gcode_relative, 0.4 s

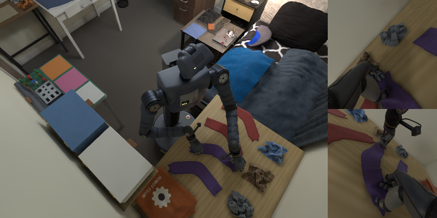R 355 -13 -4, 2 0 -100, 94 33 2, 32, tips 15 24 124, 21 71 126, 4 70 125, -12 70 122, -28 72 109. L 578 163 -4, 2 0 -100, -99 -15 -2, 30, tips 15 -24 124, 21 -70 125, 4 -69 125, -12 -70 122, -28 -71 110. Base. Camera 553 -333 1310, -41 15 -90, 41 91 -3

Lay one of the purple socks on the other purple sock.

T1 G91 G1 X0.0 Y0.0 Z0.0 A0.0 B0.0 C0.0 S0.0
T1 M100 (thumb) 2.4 30.0 -8.7
T1 M100 (index) 0.0 -14.9 -3.8
T1 M100 (middle) 0.0 -8.5 -2.5
T1 M100 (ring) 0.0 -5.8 0.0
T1 M100 (little) -0.1 -5.8 0.0
T2 G91 G1 X0.0 Y0.0 Z0.0 A0.0 B0.0 C0.0 S0.0
T2 M100 (thumb) 3.3 -31.9 -10.0
T2 M100 (index) -0.1 16.3 -4.7
T2 M100 (middle) 0.0 9.9 -3.5
T2 M100 (ring) 0.0 6.4 0.1
T2 M100 (little) 0.8 5.8 0.0
